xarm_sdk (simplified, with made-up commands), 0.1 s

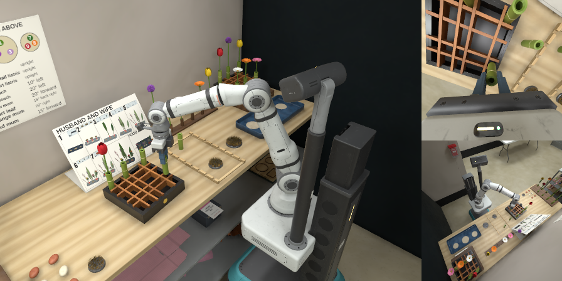R 476 318 149, 0 0 -100, 50 -87 0, 23. Base. Camera -425 988 1034, 56 -59 -58, -74 -67 -2
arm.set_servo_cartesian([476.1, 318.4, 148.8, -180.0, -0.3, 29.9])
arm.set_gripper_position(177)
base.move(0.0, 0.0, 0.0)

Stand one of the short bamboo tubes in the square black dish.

arm.set_servo_cartesian([476.6, 319.3, 144.6, -179.9, -0.4, 29.9])
arm.set_gripper_position(0)
base.move(0.1, 0.0, 0.0)
